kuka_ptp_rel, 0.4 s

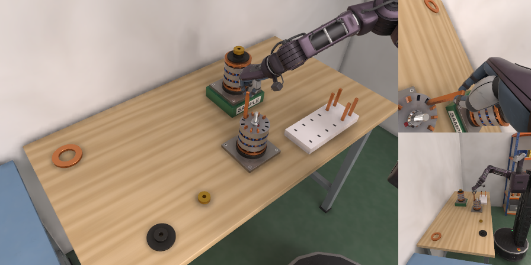R joints 110 8 -115 90 68 -53 64, 563 84 245, 12 -12 -99, 88 47 5, 1, tips 13 29 105, 13 49 106, 6 38 53, -9 36 47, -19 35 42. Torso joints 719. Base. Camera 19 681 891, 56 -42 -72, -60 -80 0

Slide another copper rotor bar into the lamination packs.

PTP_REL {A1 0.08, A2 -0.03, A3 0.05, A4 0.09, A5 0.04, A6 -0.10, A7 0.07}
GRIP(0.0)
